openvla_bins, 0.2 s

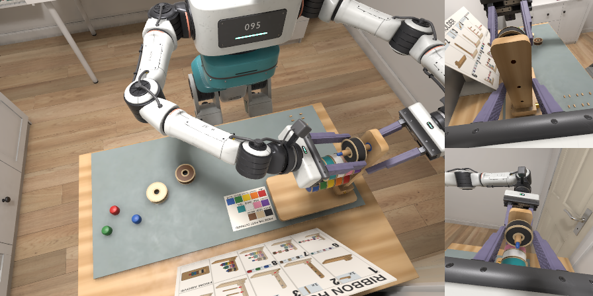R 297 8 603, 92 -6 39, 25 85 -47, 63. L 367 25 672, -79 46 40, -25 -85 47, 60. Base. Camera 799, -1 -48 -88

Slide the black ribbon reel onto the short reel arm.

142 125 130 128 128 128 105 128 128 128 128 128 128 99 128 128 128
